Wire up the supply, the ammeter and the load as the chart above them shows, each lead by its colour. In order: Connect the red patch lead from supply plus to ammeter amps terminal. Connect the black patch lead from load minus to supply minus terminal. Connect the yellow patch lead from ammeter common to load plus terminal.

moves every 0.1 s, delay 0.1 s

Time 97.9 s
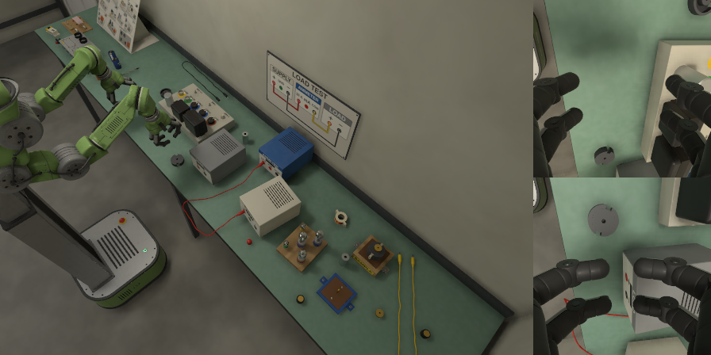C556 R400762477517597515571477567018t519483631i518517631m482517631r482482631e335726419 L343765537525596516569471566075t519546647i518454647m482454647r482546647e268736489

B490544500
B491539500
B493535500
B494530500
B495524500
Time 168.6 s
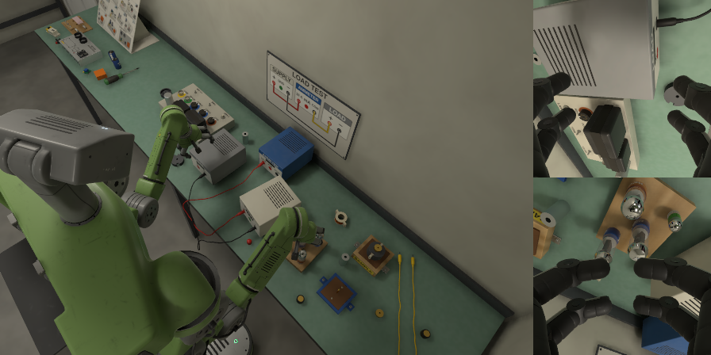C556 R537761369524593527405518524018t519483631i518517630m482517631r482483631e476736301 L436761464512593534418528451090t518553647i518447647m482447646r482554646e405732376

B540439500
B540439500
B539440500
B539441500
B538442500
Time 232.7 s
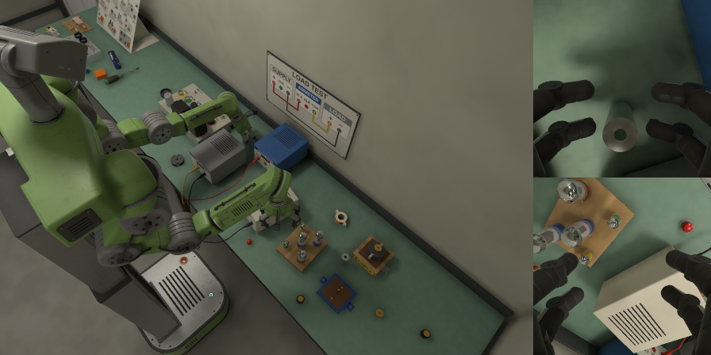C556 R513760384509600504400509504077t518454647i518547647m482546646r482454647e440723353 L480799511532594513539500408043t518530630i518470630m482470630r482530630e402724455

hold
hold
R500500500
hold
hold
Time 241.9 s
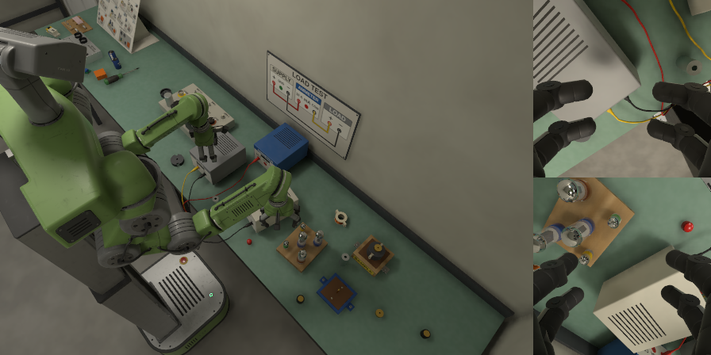C556 R513760384509600504400509504077t518454647i518547647m482546646r482454647e440723354 L447759455509600504504503400046t518531631i518469631m482469631r482530630e372720426

hold
hold
hold
hold
hold
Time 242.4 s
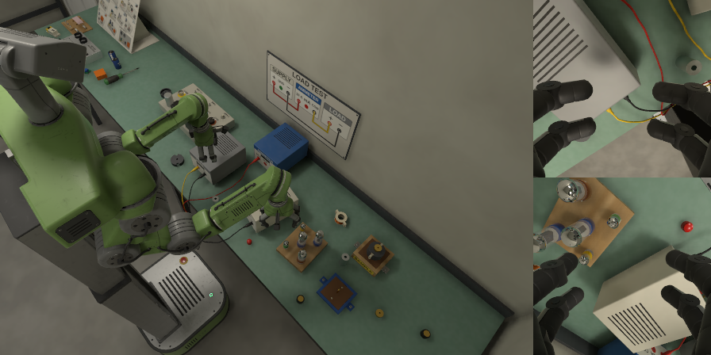C556 R513760384509600504400509504077t518454647i518547647m482546646r482454647e440723353 L446759455509599504505504400046t518531631i518469631m482469631r482530630e372720426

hold
hold
hold
hold
hold
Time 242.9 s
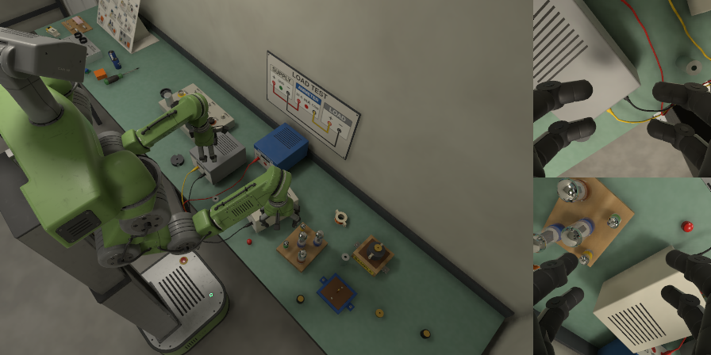C556 R513760384509600504400509504077t518454647i518547647m482546646r482454647e440723353 L446759455509600504505503400046t518531631i518469631m482469631r482530630e372720426

done
